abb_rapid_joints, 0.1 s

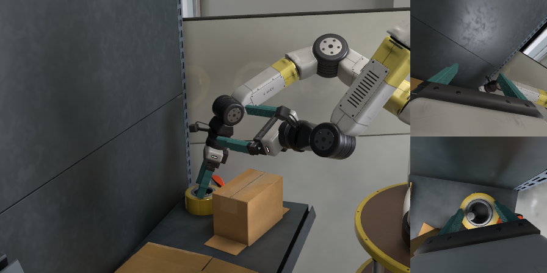R joints 19 58 47 84 115 -46 27, 760 -29 73, 32 13 -94, 38 -93 0, 84. L joints 24 -3 -5 145 120 60 46, 554 208 373, 93 -36 -7, -31 -86 40, 110. Camera 141 1393 813, 36 -86 -35, -93 -37 -5
T_ROB_R: MoveAbsJ [18.5,57.9,47.4,84.1,115.2,-46.2,27.5], vmax, fine, tool0;
T_ROB_R: g_MoveTo 84.4;
T_ROB_L: MoveAbsJ [23.6,-2.5,-5.1,145.4,120.3,60.4,46.3], vmax, fine, tool0;
T_ROB_L: g_MoveTo 110.0;

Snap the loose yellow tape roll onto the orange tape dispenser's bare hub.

T_ROB_R: MoveAbsJ [18.6,57.9,47.5,84.0,115.5,-46.6,27.1], vmax, fine, tool0;
T_ROB_L: MoveAbsJ [23.6,-2.5,-5.1,145.4,120.4,60.4,46.3], vmax, fine, tool0;
